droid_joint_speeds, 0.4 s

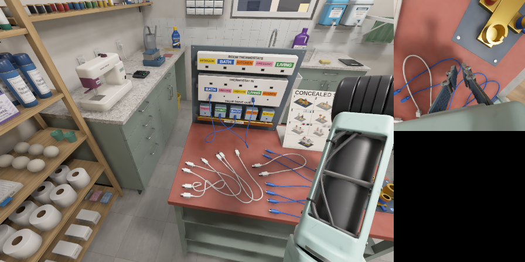R joints 17 46 -27 83 23 56 -6, 500 -326 44, 0 0 -100, -70 -72 0, 16. Torso joints 370. Base. Camera 4 149 636, 76 13 -64, 17 -99 0

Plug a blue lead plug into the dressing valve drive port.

[0.02, 0.08, 0.03, 0.03, 0.03, -0.10, 0.00, 0.89, 0.000, 0.000, 0.000, 0.000]
